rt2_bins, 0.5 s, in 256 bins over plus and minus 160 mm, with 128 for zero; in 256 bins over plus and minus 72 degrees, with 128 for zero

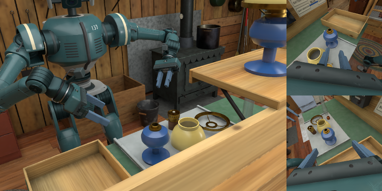R 545 -129 271, 26 72 -64, 94 -34 0, 110. L 424 211 237, 47 -66 -59, -88 -42 -23, 30. Base. Camera 1185 -395 642, -76 50 -42, 57 82 -4

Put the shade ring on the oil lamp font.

0 144 141 125 128 129 128 0 155 197 66 131 136 150 184 128 128 128
